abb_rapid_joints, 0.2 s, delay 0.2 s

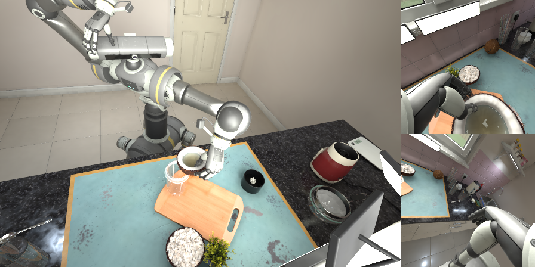R joints 170 18 -65 106 -63 113 -83, 366 16 433, 0 0 -100, 100 0 0, 81, tips 13 -10 103, 18 89 104, 3 90 105, -11 90 102, -24 88 86. L joints 15 87 44 92 91 -95 47, 540 522 230, 3 -49 -87, -78 -56 28, 11, tips 13 -27 104, 18 -50 106, 3 -51 105, -10 -46 102, -23 -47 92. Torso joints 163. Camera 897 622 754, -69 -22 -70, -42 90 14
T_ROB_R: MoveAbsJ [169.7,18.5,-64.7,105.9,-63.5,113.4,-83.2], vmax, fine, tool0;
T_ROB_R: g_MoveTo 80.6;
T_ROB_R: Set_thumb [12.5,-10.4,103.3];
T_ROB_R: Set_index [17.8,89.0,104.3];
T_ROB_R: Set_middle [3.3,89.6,105.3];
T_ROB_R: Set_ring [-10.5,89.9,102.2];
T_ROB_R: Set_little [-23.7,87.8,85.8];
T_ROB_L: MoveAbsJ [15.3,86.8,44.4,91.7,90.6,-94.9,47.3], vmax, fine, tool0;
T_ROB_L: g_MoveTo 11.0;
T_ROB_L: Set_thumb [13.2,-26.7,104.4];
T_ROB_L: Set_index [18.2,-50.1,105.5];
T_ROB_L: Set_middle [2.9,-50.6,105.0];
T_ROB_L: Set_ring [-10.1,-45.7,102.2];
T_ROB_L: Set_little [-22.8,-46.6,91.9];
Set_torso [162.7];

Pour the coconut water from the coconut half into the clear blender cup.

T_ROB_L: MoveAbsJ [16.2,85.5,45.9,90.6,88.5,-98.0,46.0], vmax, fine, tool0;
T_ROB_L: g_MoveTo 0.0;
T_ROB_L: Set_thumb [16.5,-61.8,86.4];
T_ROB_L: Set_index [16.2,-29.5,96.1];
T_ROB_L: Set_middle [3.8,-40.5,100.9];
T_ROB_L: Set_ring [-10.2,-40.6,100.0];
